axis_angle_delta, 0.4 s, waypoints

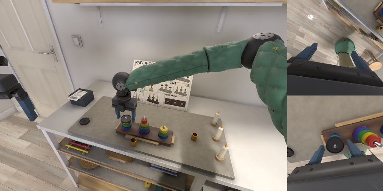R 669 71 105, 0 0 -100, -34 -94 0, 73. L 447 364 326, 0 0 -100, 0 -100 0, 110. Camera 150 1 585, 83 -3 -55, -4 -100 0

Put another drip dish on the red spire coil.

right position: 1.1 4.3 3.1
left position: -0.1 0.0 0.0
